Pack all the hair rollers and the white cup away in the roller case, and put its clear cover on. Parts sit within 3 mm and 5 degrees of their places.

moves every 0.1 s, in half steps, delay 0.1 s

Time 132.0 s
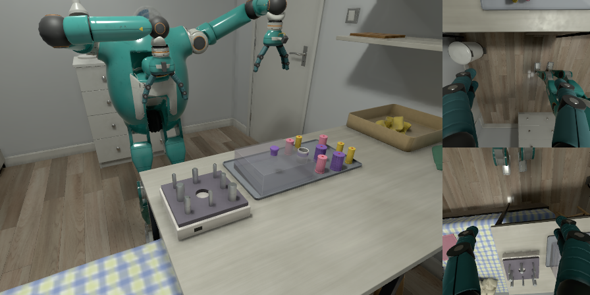C528 R448570482500600499593500538126t500425646i512574647m488574647e377515462 L554554535499600500407500462126t500575645i512426647m488426647e540497608

hold
B505499501
B518497502
B534494504
B544492506
B547492506
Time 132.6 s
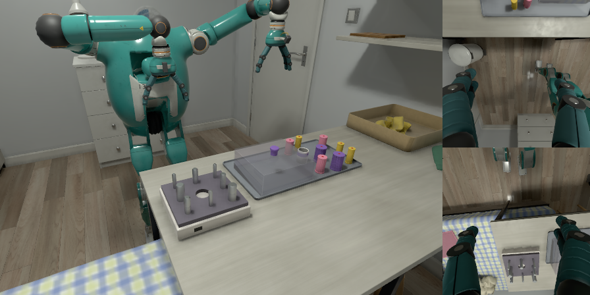C528 R451570473500600499592500539126t500425646i512574647m488574647e379515455 L557554527499600500408499461126t500575645i512426647m488426647e542497602

B542493505
B528495504
B512498502
hold
B498500500
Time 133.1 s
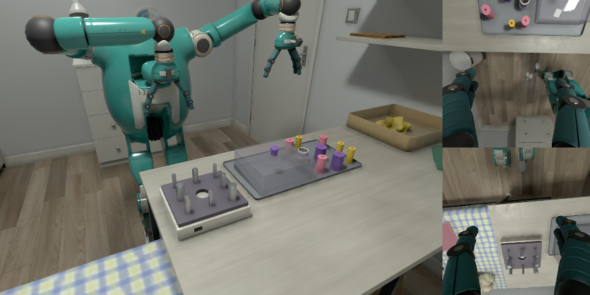C528 R457571456500600500592500540126t500425646i512574647m488574647e385515435 L561554512499600501408500460126t500575645i512426647m488426647e545497585

B500499500
B503499500
B505499501
B506499501
B506499501
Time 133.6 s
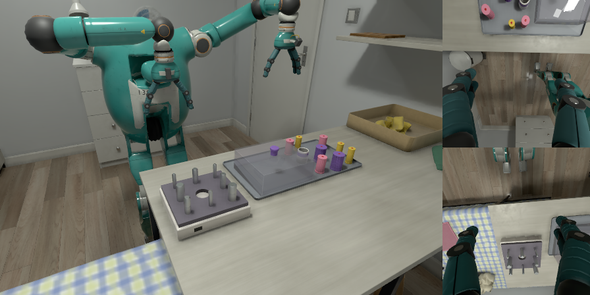C528 R457571455500600499592500540126t500425646i512574647m488574647e385515435 L561554512499600501408500460126t500575645i512426647m488426647e545497585

B507499501
B507499501
B508499501
B508499501
B509498501
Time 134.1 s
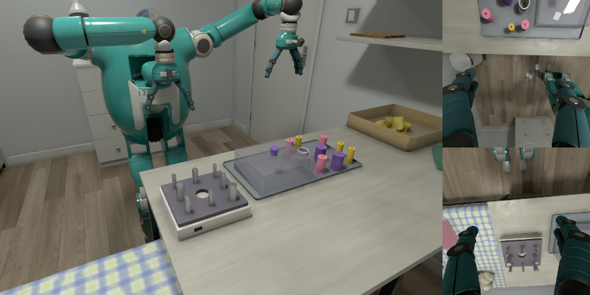C528 R458570452500600499592500540126t500425646i512574647m488574647e387515431 L562554508499600500409500460126t500575645i512426647m488426647e546497581

B509498501
B510498501
B510498501
B510498502
B510498502
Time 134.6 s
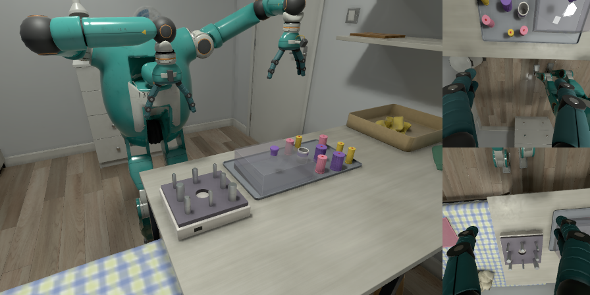C528 R460570447500600499591500541126t500425646i512574647m488574647e388515426 L564554504499600500409500459126t500575645i512426647m488426647e547497577

B510498501
B510499501
B511499501
B511498501
B510498501
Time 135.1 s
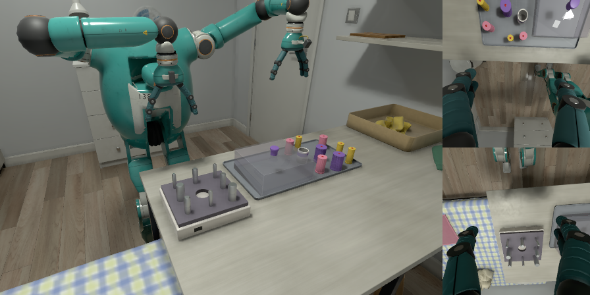C528 R462570441500600499591500541126t500425646i512574647m488574647e391515420 L565554499499600500409500459126t500575645i512426647m488426647e549497572

B509498502
B509498502
B509498501
B508499501
B507499501
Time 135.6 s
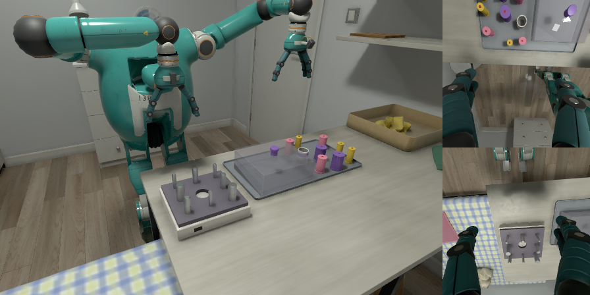C528 R463570437500600499591500542126t500425646i512574647m488574647e392515414 L567554494499600500409500458126t500575645i512426647m488426647e549497567

B507499501
B506499501
B505499501
B505499500
B504499500
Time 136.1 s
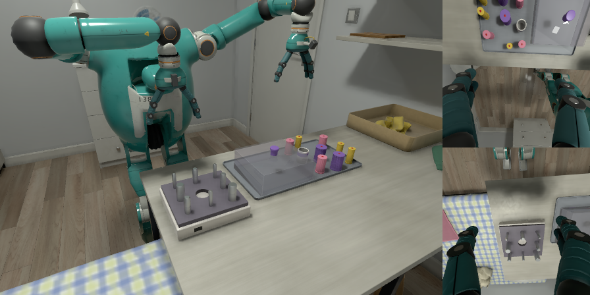C528 R465570433500600499591500542126t500425646i512574647m488574647e394515411 L568554492499600500409500458126t500575645i512426647m488426647e550497564

B503499500
hold
hold
hold
hold
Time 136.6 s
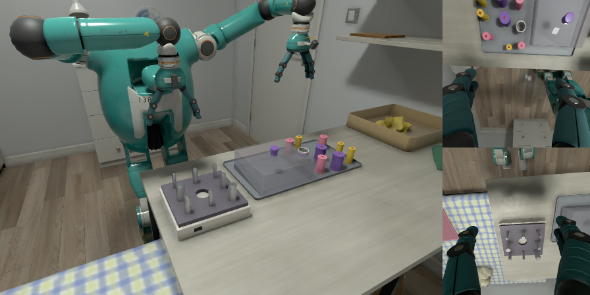C528 R465570432500600499591500542126t500425646i512574647m488574647e394515409 L568554491499600500409500458126t500575645i512426647m488426647e551497563

hold
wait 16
L502500501500498500500
L508504503498494499500
L516508504497486501500
L523514506497478501500
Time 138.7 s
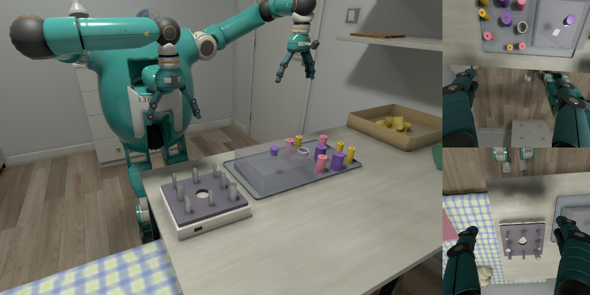C528 R465570432500600499591500542126t500425646i512574647m488574647e394515409 L569555491499600499411499455126t500575645i512426647m488426647e551499564

L528520506496472501500
L529528502495468502500e517542506
L531534496497464503500e518540498
L528538487499462504500e521550489
L521544478499462504500
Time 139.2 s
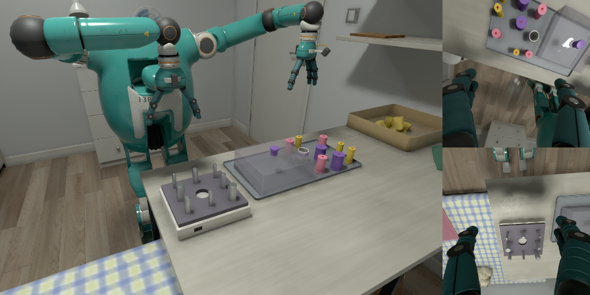C528 R465570432500600499591500542126t500425646i512574647m488574647e394515409 L577562491498600496428496431126t500575645i512426647m488426647e555509565

Re500502500 L515548469501464504500e522560470
L508546460501468503500e520556463
L502542454502470501500e518546451
L497538450504474499500e514538450
L493526449503478497500e511530447
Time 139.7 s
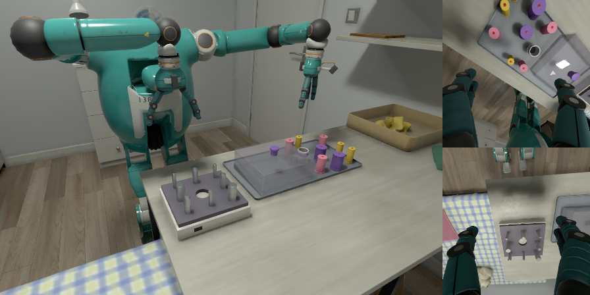C528 R465570432500600499591500542126t500425646i512574647m488574647e394515409 L579574480496600496454495412126t500575645i512426647m488426647e561524555

L488528451505484498500e508526448
L491514456502486494500e504514459
L492512469501490496500e503512469
L492506480501494498500e502506477
L497502490
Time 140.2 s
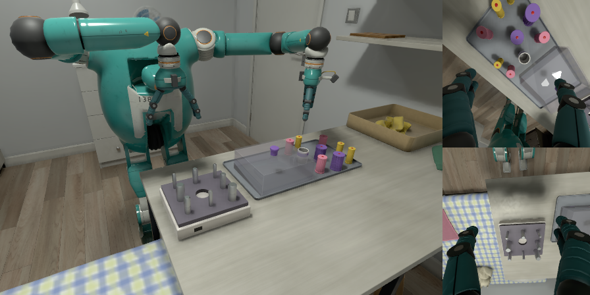C528 R465571432500600499591500542126t500425646i512574647m488574647e394515410 L577579469500600500466500406126t500575645i512426647m488426647e563530543

hold
L500500500500500500500
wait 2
R482500491 L499506496500498500500t500492500i500509500m500509500
R460500481 L500514494500496500500t500488500i500512500m500512500
R437498468 L499516491500496500500t500489500i500511500m500511500
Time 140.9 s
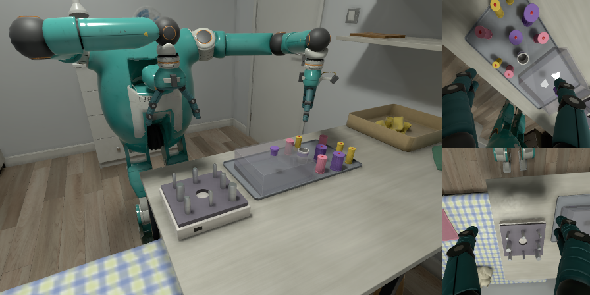C528 R463570432500600499591500542126t500425646i512574647m488574647e392515409 L576580468500600500467500406126t500573646i512428647m488428647e563531541

R419498460 L499516491500496500500t500491500i500511500m500511500
R410498456 L499516491500496500500t500493500i500511500m500511500
R408498456 L501516492500496500500t500494500i500511500m500511500
R410498456e399492508 L501516492500496500500t500494500i500511500m500511500
R410498456e402490517 L499516491500496500500t500494500i500511500m500511500
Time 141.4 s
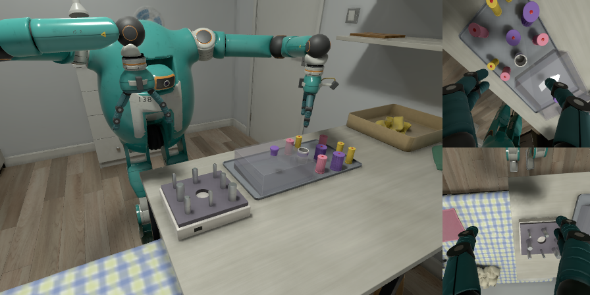C528 R441570421501600499591500542126t500425646i512574647m488574647e368516407 L576584466500600500471500404094t500558646i512447647m488447647e563534539

R408498456e404494522 L499516491500496500500t500493500i500511500m500511500
R408496454 L501512492501496498500t500492500i500511500m500511500
R410502456 L500520494500496500500t500491500i500512500m500512500
R410496454 L502514494t500491500i500505500m500505500
R411498457 L501518496500498500500t500491500i500505500m500505500
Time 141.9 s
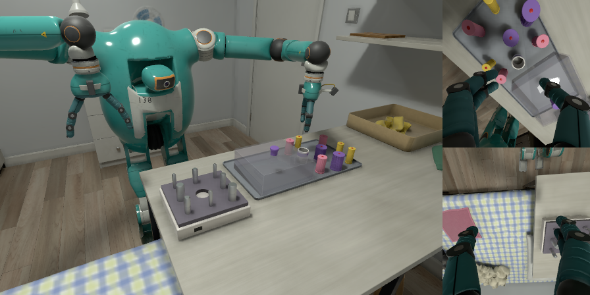C528 R416569409500600499591500542126t500425646i512574647m488574647e341514414 L576589463500600500475500403067t500547646i512463647m488463647e563536537

R416498461 L499518496t500491500
R431498466 L499518496500498500500t500497499i500504499m500504499
R452500474 L499518496500496500500t500486497i500512497m500512497
R475500487 L501518496t500498500i500501500m500501500
L501518496t500488498i500506499m500506499
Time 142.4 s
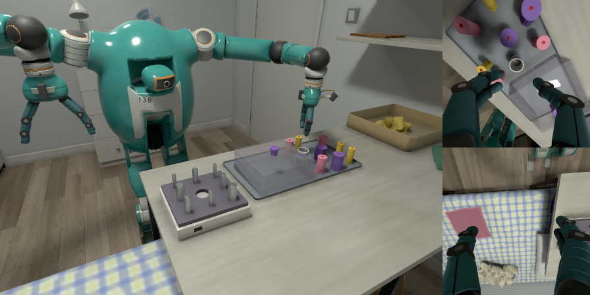C528 R395569399500600500591500542126t500425646i512574647m488574647e325513425 L576594462500600500477500403047t500535645i512471646m488471646e563539536

L501518498t500502501i500495501m500495501
L500518500
L500516500i500495501m500495501
L500518500
L500518500
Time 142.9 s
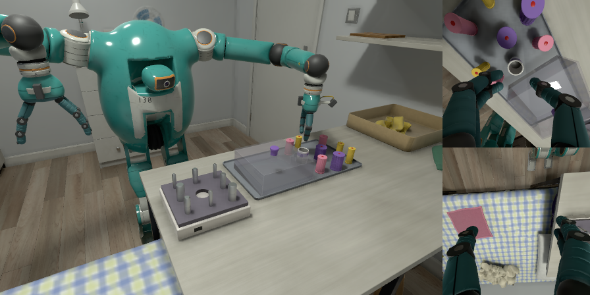C528 R395569399500600499591500542126t500425646i512574647m488574647e325512425 L576599462500600500477500403045t500532645i512470646m488470646e562541535

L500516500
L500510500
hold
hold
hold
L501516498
